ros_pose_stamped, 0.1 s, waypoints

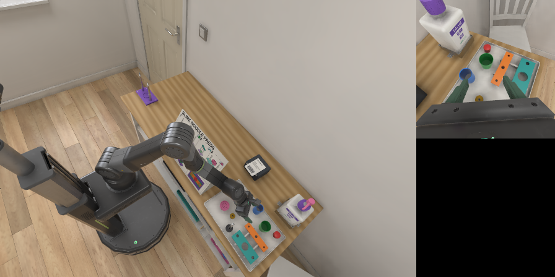R 492 -560 913, 31 -55 -78, -87 -50 1, 78. Base. Camera 73 -548 1928, 42 38 -83, 78 -61 11
pose: {position: {x: 0.4916, y: -0.5601, z: 0.9126}, orientation: {x: 0.816, y: -0.471, z: 0.287, w: 0.171}}
gripper: {position: 0.0780}
base: {forward: 0.0000, left: 0.0000, turn_left: 0.000}

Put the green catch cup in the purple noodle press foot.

pose: {position: {x: 0.5016, y: -0.5817, z: 0.9021}, orientation: {x: 0.813, y: -0.478, z: 0.277, w: 0.183}}
base: {forward: 0.0002, left: 0.0002, turn_left: 0.000}
